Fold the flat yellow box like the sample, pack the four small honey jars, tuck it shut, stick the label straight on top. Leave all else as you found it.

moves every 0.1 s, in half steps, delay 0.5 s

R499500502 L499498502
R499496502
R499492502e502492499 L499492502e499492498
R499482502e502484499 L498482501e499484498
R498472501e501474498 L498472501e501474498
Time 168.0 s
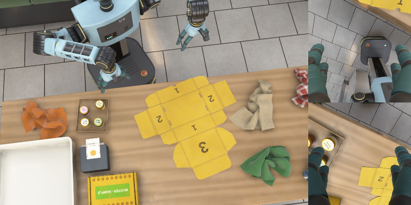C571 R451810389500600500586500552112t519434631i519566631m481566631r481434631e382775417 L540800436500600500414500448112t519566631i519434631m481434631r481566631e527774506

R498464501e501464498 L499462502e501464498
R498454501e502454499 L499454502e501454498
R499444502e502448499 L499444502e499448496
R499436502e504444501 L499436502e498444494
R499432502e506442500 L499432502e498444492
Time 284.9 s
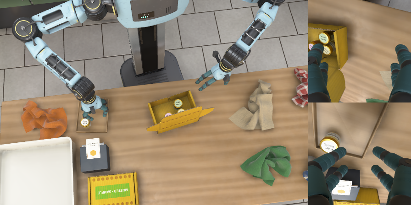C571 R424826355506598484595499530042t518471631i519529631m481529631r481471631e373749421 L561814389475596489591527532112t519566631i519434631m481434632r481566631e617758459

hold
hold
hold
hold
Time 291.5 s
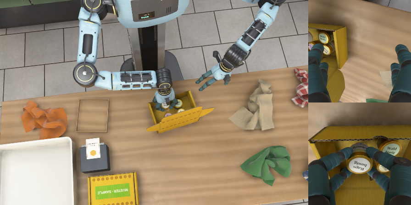C571 R509837368505599484595500530019t519482629i519517630m481518630r481482630e430768378 L561814389476596489591527532112t519566631i519434631m481434632r481566631e617758459

Rt500498500i500502500m500502500r500498500
Rt500496500i500504500m500504500r500496500
Rt500492500i500508500m500507500r500492500
Rt500490501i500510501m500508501r500491500
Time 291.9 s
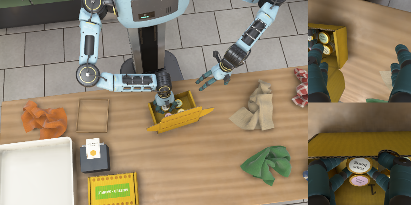C571 R509843368505598483595500530019t519482629i519518630m481519630r481481630e431770379 L561814389475596489591527532112t519566631i519434631m481434632r481566631e617758459

Rt500494502
Rt500497501i500504501r500497501
hold
hold
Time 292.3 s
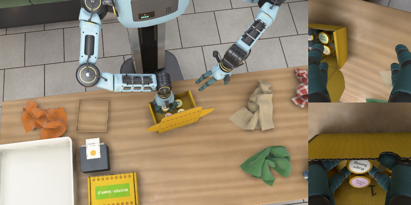C571 R509843368505598483595500530029t519477630i519522630m481523630r481477630e431770379 L561814389475596489591527532112t519566631i519434631m481434632r481566631e617758459

R498496501 L499494502e499494496
R498482501e500482500 L499482502e499478498
R498464501e500464500 L499464502e499462498
R499446502e500448500 L498446501e499446498
R499434502e499438498 L496432501e499438498
R499428502e499436498 L496428501e499438498
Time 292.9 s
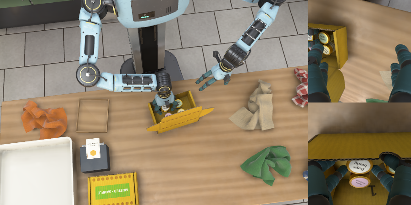C571 R509843368505598483595500530042t518471631i519529631m481529631r481471631e431770379 L561814389475596489591527532112t519566631i519434631m481434632r481566631e617758459

R498432501e499438498 L497432503e499440498
R498440501e500442500 L499440502e499444498
R498454501e502448501 L499454502e499448498
Le499464498
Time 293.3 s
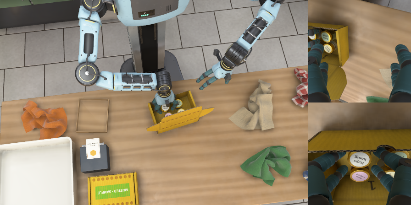C571 R509837368505598483595500530042t518471631i519529631m481529631r481471631e431763378 L561808389475596489591527532112t519566631i519434631m481434632r481566631e617750459

hold
hold
hold
hold
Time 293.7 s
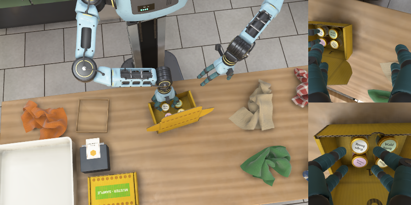C571 R509826368505598483595500530042t518471631i519529631m481529631r481471631e431753378 L561798389475596489591527532112t519566631i519434631m481434632r481566631e617741459

R494492500500496500500t500501500i500499500m500499500r500502500 L496496499499504498500t500499500i500501500m500502500r500499500
R473464485500478500500t500505500i500495500m500495500r500505500 L489492484494524493500t500488500i500512500m500512500r500488500
R451432466500456500500r500505500 L480486466489546484500
R432408453502440499500t500505500i500495500m500495500r500506500 L473482451486564479500t500489499i500510499m500510499r500490499
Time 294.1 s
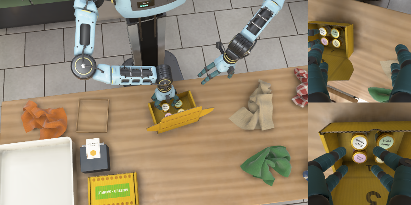C571 R509824368505598483595500530042t518471631i519529631m481529631r481471631e431751378 L561796389475596489591527532112t519566631i519434631m481434632r481566631e617739459

R424398445502432499500t500504500i500495500m500495500r500505500 L469480444485574475500t500490499i500510499m500509499r500491499
R421392444502430499500i500494499m500494499r500507499 L469480444483578476500t500489499i500510499m500510499r500490499
R424392445502428499500i500497500m500498500r500502500 L474482445483578478500t500488500i500511500m500511500r500489500
R432400445500424500500t500505499i500492498m500492498r500509498 L480486445484578482500t500487500i500512500m500511500r500488500
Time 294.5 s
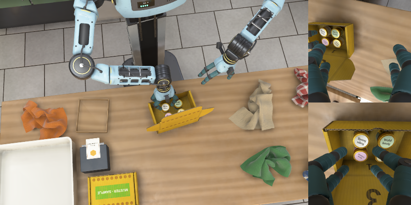C571 R506820366507598484592500539035t518475631i519526631m481526631r481474631e427749378 L561795387477597490595525521098t519557632i519442632m481442632r481558632e616739455

R444414443500420500500t500501500i500500501m500501500r500499500 L484492446487580485500t500487500i500512500m500512500r500488500
R464442442500416500500e487472504 L490498445488580489500t500488500i500512500m500512500r500488500e469494451
R485468442500414500500t500498501i500503501m500503501 L496504443490582493500t500488500i500512500m500512500r500488500e471494456
R506490442500412500500 L502510443493582496500t500489500i500512500m500512500r500488500
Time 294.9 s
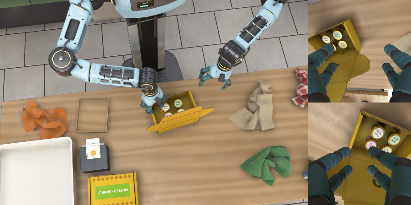C571 R494804357512599489571499570026t518478631i519521631m481520631r481480631e413739380 L556792377486598489597512479074t519544631i519454631m481453631r481547631e612739444

R517504445500412500500 L507514444496582499500t500495500i500512500m500512500r500488500
R526512447499410498500 L509514445496582501500t500497500i500505500m500506500r500495500
R525514451499416498500 L508516448496578501500i500505500m500505500r500495500
R519512465498438499500 L506510463496558501500t500496500i500504499m500505499r500495499
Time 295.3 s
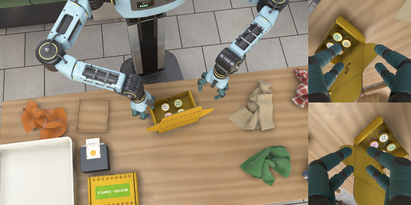C571 R487793348516599496533499594024t518480631i519520631m481520630r481480631e408734382 L554792368487599489579503438045t519528631i519467631m481467631r481533631e607738436

Lt500501500i500501500m500501500r500499500
Lt500497499i500506498m500506498r500494498
Lt500501500i500500501m500499500r500500501
Lm500499500r500501500
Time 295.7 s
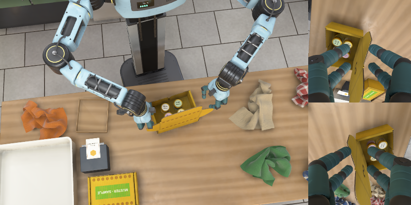C571 R490794339517598505485498599026t518479631i519521631m481521631r481480631e417735378 L555794359483598494544502410029t519522631i519477631m481477631r481524631e601739430

Li500498501r500502501
R501504502500500500500t500505500i500495500m500495500r500504500 L499506502t500496500i500504500m500504500r500496500
R505526503 L496528501502500499500
R509550504t500506500i500494500r500505500 L492550500i500506500r500495500
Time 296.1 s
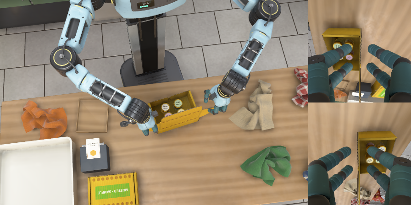C571 R491795336516598507470498595026t518479631i519521631m481521631r481480631e420736377 L556795356482598496530502405023t519520630i519481630m481481630r481519630e599739428

R510562505t500506500i500494500m500495500r500505500 L489562499t500496500i500505500m500504500r500495500
R510560505502500499500t500506500i500494500m500495500r500504500 L489558499t500496501i500505500m500504501r500495500
R506544507t500506500i500494500r500505500 L492544500i500506500r500495500
R504528505500500500500t500506500i500494500m500495500r500505500e510506499 L494526502t500496500i500505500m500504500r500495500
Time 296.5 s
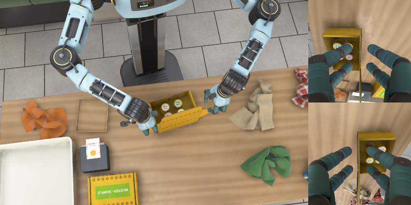C571 R492796336516598507470499595019t518482631i519518631m481518631r481482631e420737377 L555796356483598496530502405020t519518631i519482631m481482631r481518631e599740428

Rt500506500i500494500m500495500 L497514503t500494500i500505500m500506500r500495500
R500504506498504501500t500505500i500495500m500495500r500505500 L498506507498496499500t500494500i500506500m500506500r500495500
R498502515496524499500t500500499i500499499m500495500r500505500 L496502514496474499500t500495500i500505500m500505500r500495500e510496507
R495502524493550498500m500498500r500505500 L492500523493450498500t500499500i500501500m500506500r500496500
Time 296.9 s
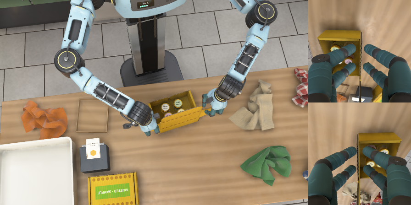C571 R493805336516598508470498595006t518489631i519511631m481513631r481487631e423741377 L554805356483598497530502405010t519514631i519488631m481486631r481513631e597744427

R495502533493572496500t500506498i500492497m500495498r500504498 L487500529493428498500t500493497i500509495m500509496r500492496
R496502537493584496500t500513495i500484493m500486493r500512494 L482500532492416500500t500487493i500518490m500518490r500484491
R501502539494592493500t500519491i500477488m500478487r500520488 L478502533492410500500t500483491i500523486m500525485r500478487
R504502543493594492500t500519490i500476487m500476486r500521488 L474502533490406501500
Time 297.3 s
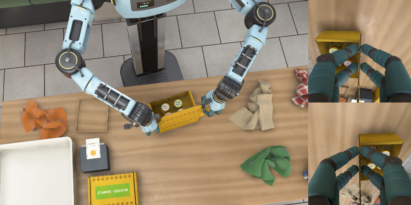C571 R494807337516599506473499596000t518493632i519509632m481508631r481492631e422740377 L553807356483598495534501406000t519509632i519492632m481491632r481508631e597745427

R506504542491594490500r500520488 L471502529488406503500m500523486r500480488
R510504541490594488500t500518491e489506505 L469502528487406504500
R513504538492594486500e501508502 L467504524485406506500
R516504535491594484500e510514499 L466504520485406506500
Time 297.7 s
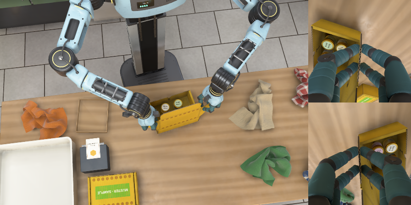C571 R493808342518598494515503599000t518493632i519506631m481508631r481494630e415740379 L551808360489598485569497428000t519508631i519494631m481492631r481506631e601745431

R516506535491590482500e514518498 L465506516483410507500
R516508533488584481500 L465506516479414508500
R514512535483576478500 L468510520473424508500
R511516536474564476500 L470516525466436506500e482530497
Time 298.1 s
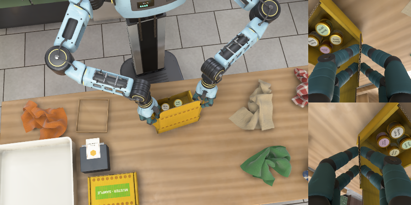C571 R494808347516597480562506578000t518493631i519506631m481507631r481494630e413741380 L547808364498597474596494472000t519508631i519494631m481493631r481506631e602747433

R502526543463546473500 L472524533456454498500
R494534545452528472500 L476534540446472493500
R489544547443514475500 L480544545440486486500
R486550546437504477500 L482550547437498483500
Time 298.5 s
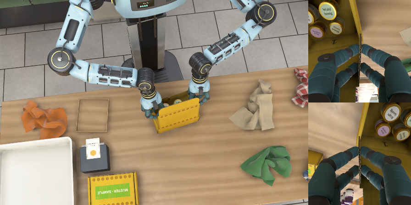C571 R497810352513593467591502540000t518493631i519506631m481507631r481494630e415745380 L542810367509593465598498520000t519508631i519494631m481493631r481506631e599751431

R485556542434496480500 L486556544438504479500
R486556539437492483500e506564529 L488556539439508476500
R490540530453494489500 L492542529455506482500
R495522520473496493500
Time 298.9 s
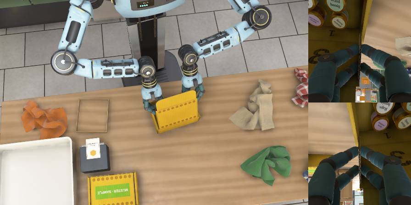C571 R496814359516581443598496521000t518493631i519506631m481507631r481494630e414752383 L539814372520580444592504539000t519508631i519494630m481493631r481506630e597757433

hold
hold
hold
hold
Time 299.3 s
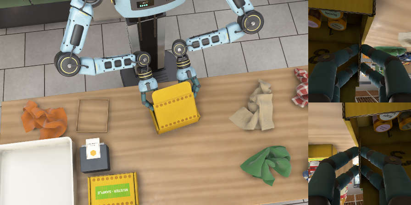C571 R494822364524556421597494525000t518493631i519506631m481507631r481494630e414762387 L537822377527556421593506536000t519507631i519494631m481493631r481506630e593766436

Rt500513494i500482491m500483491r500516492
Rt500505498i500494497m500494497r500506497
Rt500499500i500501500m500501500r500499500
Rt500497500i500503500m500503500r500497500
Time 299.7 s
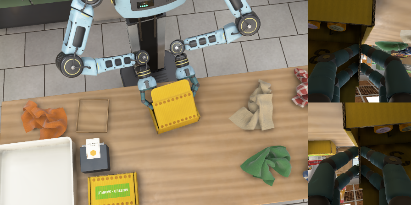C571 R494823365525552418596494526000t519493631i519506631m481507631r481493630e414763388 L537823378527551419594506535000t519507631i519494631m481493631r481506630e592768436

Rt500495500i500505500m500505500r500496500
Rt500490499i500510500m500510500r500490500
Rt500491499i500508500m500507500
Rt500493498r500495500 Li500521488r500479488
Rt500499500r500499500
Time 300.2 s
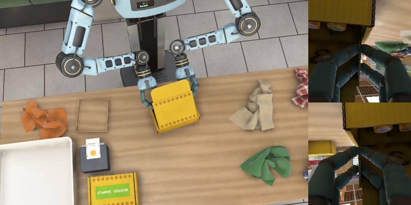C571 R494823365525552418596494526001t519491632i519508632m481509631r481491631e414763388 L537823378527552419594506535000t519507631i519494631m481493631r481506630e592768436

Rt500502500
hold
hold
hold
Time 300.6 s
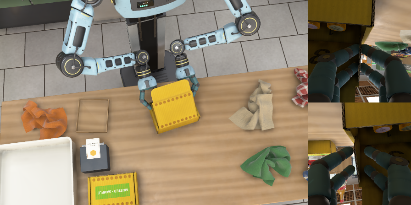C571 R494823365525552418596494526020t519481631i519517632m481516631r481482631e414763388 L537823378527552419594506535000t519507631i519494631m481493631r481506630e592768436

R497498505
R496496514
R490488536
R476482555
R440480545
R409482516503498503500e415456523
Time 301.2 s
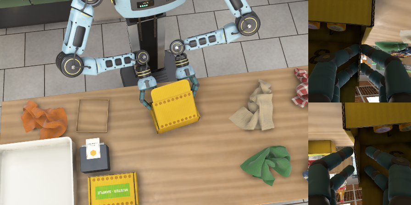C571 R494823365525552418596494526019t519482631i519517632m481517631r481483631e414763388 L537823378527552419594505535000t519507631i519494631m481493631r481506630e592768436

R414486477520484519500e404418515 L499500502
R441490446540468536500e420392503
R469490430556458548500e449384490
R485486425563452552500e479386479
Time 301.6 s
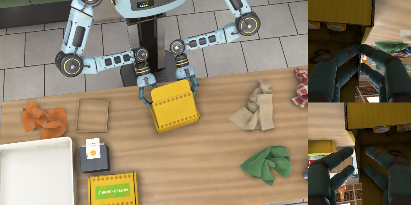C571 R492821370525552418596494526019t519483631i519517632m481517631r481483631e411763390 L537823378527552419594505535000t519507631i519494631m481493631r481506630e592768436

R493478427565448552500
R499468432565444552500t500504500i500494499m500495500r500505500
R507452444561440551500
R516434462553432547500t500504500i500494500r500505500
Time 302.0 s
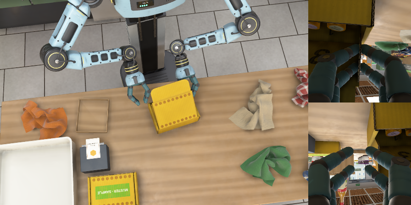C571 R479820366525565428593503536019t519483631i519517632m481517631r481483631e398749391 L537823378527552419594505535000t519507631i519494631m481493631r481506630e592768436

R527406499543422540500t500504500i500495500m500495500r500505500
R539386534530414533500t500504500i500495500m500495500r500505500
R558382564520408525500t500504500i500495500r500505500
R580396581512408519500t500504500i500495500m500495500r500505500
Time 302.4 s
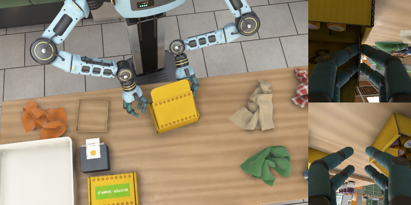C571 R477818355517591462576512563014t519484631i519515631m481515631r481485631e401733385 L537823378527552419594505535000t519507631i519494631m481493631r481506630e592768436

R603430589504412515500t500504500i500496500m500496500r500505500
R622464591499420511500t500504500e618476470
R634490590494426508500t500502499i500495498m500496498r500505498
R633504586493434504500t500504498i500493497m500493497r500507497
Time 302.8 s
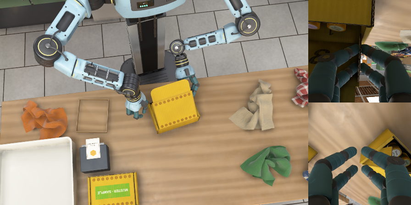C571 R481804355506599488541508591003t519489631i519509631m481509631r481491631e409724381 L537823378527552419594505535000t519507631i519494631m481493631r481506630e592768436

R595520575492454500500
R548532559491474496500
R513536544488490495500
R495532533488496495500
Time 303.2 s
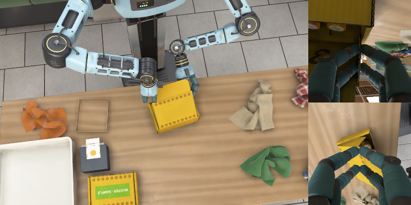C571 R498793368502600492494508600000t519493631i519506632m481507632r481493632e425719377 L537823378527552419594505535000t519507631i519494631m481493631r481506630e592768436

R491526526486498496500t500503499m500494498
R493518521486500494500r500506498
R496512514
R496506507493500498500i500495498e504494501
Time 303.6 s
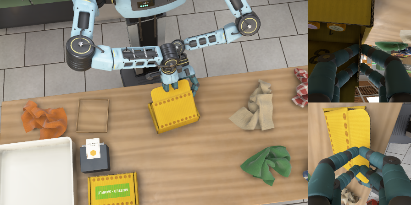C571 R512796379504599488470512594000t519493631i519505631m481506631r481494631e438720375 L537823378527552419594505535000t519507631i519494631m481492631r481505630e592768436

Rt500503499m500498498r500503498
R499500502r500502498
Rm500500499r500501498
Rt500502499m500500499r500500499
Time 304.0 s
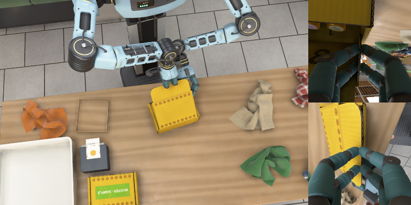C571 R511800383506598481469520593000t519493631i519505631m481506631r481495631e438721375 L537823378527552419594505535000t519507631i519494631m481492631r481506630e592768436

Rm500501499r500500499 Lt500488494i500516492m500518490r500485492
Rr500499499 Lt500496498i500505497m500506497r500495497
Rm500500499 Lt500501500i500499500m500499500r500501500
Ri500497498m500500499r500500499 Lt500503500i500497500m500497500r500503500
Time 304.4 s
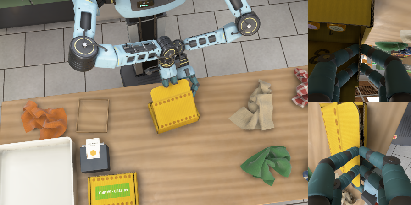C571 R511801383507597479469522592000t519493631i519505631m481504630r481496630e439720375 L537823378527552419594505535000t519507631i519494631m481492631r481506630e592768436

Rt500504498i500495497m500495498r500505498 Lt500505500i500495500m500495500r500505500
Rm500494498r500507498 Lt500508500i500490500m500491500r500510500
Rm500493498 Lt500508499m500494500
Rt500503499i500495498r500507498 Lt500504500i500494500r500506500
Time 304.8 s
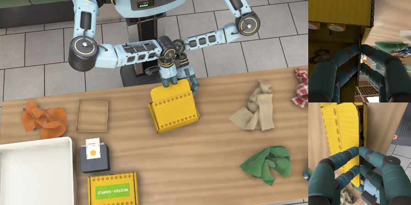C571 R511801383507597479469522592000t519493631i519503630m481506629r481494630e439720375 L537823378527552419594505535000t519508631i519494631m481491631r481506630e592768436

Rm500493498r500508497
Rm500492498 L497498505t500499500
Rt500504499 L496496514t500499500
Rm500492497r500509497 L488488537e500502500
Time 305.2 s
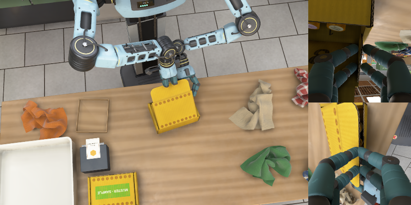C571 R511801383507598479469522592000t519495630i519502629m481506629r481494630e439720375 L537823378527552419594506535012t519515631i519487631m481485631r481513631e592768436

L488482560e504504505
L521480573e532490524
L566482568501504498500e568464549
Ri500494498m500491497r500510496 L600484537511526488500
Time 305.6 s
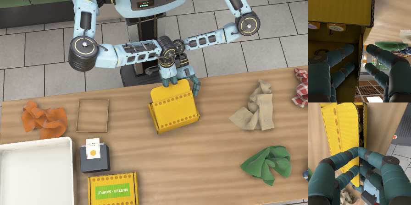C571 R511801383507597479469522592000t519494630i519502629m481506630r481494630e439720375 L537823378527552419594506535019t519518631i519483631m481483631r481517631e592768436

L610486499525550480500
L591490461536568473500
Rm500491496 L562492432539576470500
L539496412541580469500
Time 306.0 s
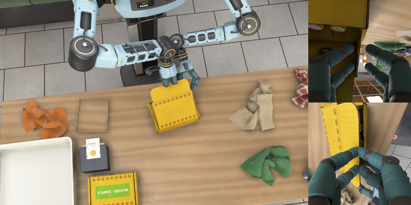C571 R511801383507597479469522592000t518495631i519502630m481506631r481494631e439720375 L538820387527552419594506534018t519517631i519483631m481483631r481517631e596767440

Rt500505498 L523498400542582471500e507410473
L514498392542582471500e486424446
Ri500492496 L505498388540582472500e463428417
L483500384536580473500e437442391
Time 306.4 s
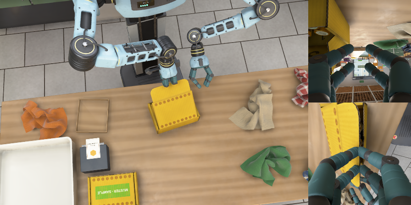C571 R511801383507597479469522592000t518494631i519503631m481504631r481496631e439720375 L553819386512561421599491508018t519517631i519483631m481483631r481517631e612748450

L457500381535574475500e412464378
L428504388529564479500e396492380
Rt500504498i500494497m500497498r500503498 L404508399526556482500e385516392
Rt500503498i500495497 L393514410522550483500e373540401
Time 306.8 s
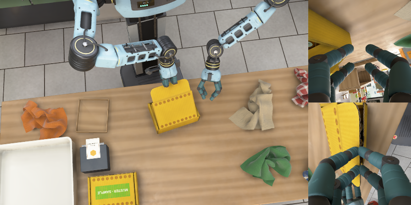C571 R511801383507597479469522592000t518493631i519504631m481504631r481496631e439720375 L558821371492578438589478461018t519517631i519483631m481483631r481517631e611735443

Rm500498498r500502498 L389520418523546485500e361552417
Ri500495498m500499499r500501499 L391528427521542486500
Rr500501499 L399538440519536488500
Rt500503499m500500499r500500499 L424554468514526492500
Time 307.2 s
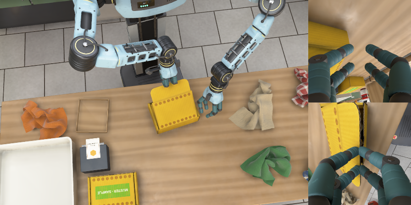C571 R511801383507597479469522592000t518493631i519504631m481504631r481496630e439720375 L552823353484590459563478426018t519517631i519483631m481483631r481517631e597732424

R497504505498500499500i500495498m500501499r500499499 L453564495
R494520516486500496500 L477554515503506497500
R492538529470500490500i500496498m500502500r500498500 L492534521
R491550534459500487500t500504498i500494497m500496498r500504498 L495514520
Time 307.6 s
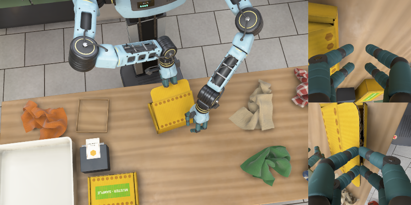C571 R511801383507597479469522592000t518492631i519505631m481504630r481496630e439720375 L535826338483595475540483410018t519517631i519483631m481483631r481517631e574741412

R491556534451500483500t500504498m500494498r500506498
R492562529449500482500i500493497m500493498r500507498 L497502511
R494568523448500480500
R498568515451500481500t500503499i500492497 L498504509i500495502
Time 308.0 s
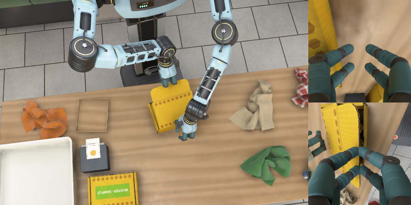C571 R510802384508597475469526592000t518494631i519503630m481506629r481494629e440721375 L527834336484597481532487406018t519517631i519483631m481483631r481517631e563749411

R504564505455498482500m500495498r500505499 Li500493503
R507556494465498487500m500494498 Li500490503
R510552485474498491500i500494498m500495499r500504499 Li500487504
R510550478t500501500i500498499m500499500r500500499 Li500483504m500497501
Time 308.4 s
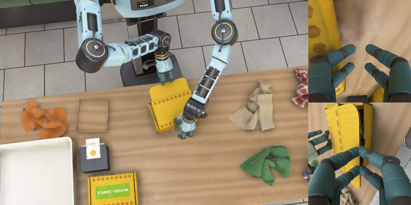C571 R509811389515586451473551581000t518495630i519503630m481504629r481496629e450727376 L527835338485597481531486406013t519517631i519488629m481483631r481517631e564748411

R511548474t500498500i500501500m500502500r500498500 Li500481505m500496501
R512540469t500496500i500502499m500503499r500496499e497524503 L496508507i500478505m500495501
R511532468t500494500i500503499m500503499r500495500e481528499 Li500478505m500495501
R512524463t500491501i500507499m500507500r500491501e465532495 Li500477505m500496501
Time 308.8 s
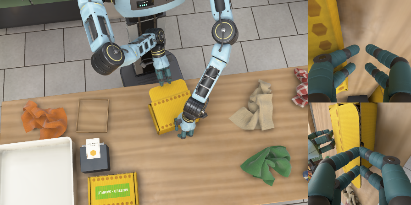C571 R508820391522571433478570567000t519496629i519504630m481504629r481497629e459738379 L527835338485597481531486406008t519517631i519493628m481486630r481517631e564748411

R512518461t500490502i500508500m500508501r500489502e461530495 Li500477505
R508510469t500490502m500505501r500488502e468524497 Li500476504
Rt500491503i500503501m500502501r500489503e480510497 Li500476504
Rt500493503r500490503 Li500476504m500500501
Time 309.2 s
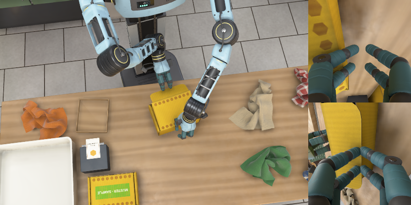C571 R510827387523568430478574564000t519494629i519508631m481508630r481494629e460743380 L527835337485597481531487406011t519517631i519490629m481483631r481517631e564748411

Rt500499501i500497500m500498500r500498501 Lm500502500
Rt500506498i500491497m500492497r500508498 Li500478503
R501500498t500510496i500486495m500487495r500514495
Rt500507497i500490496m500491496r500510496
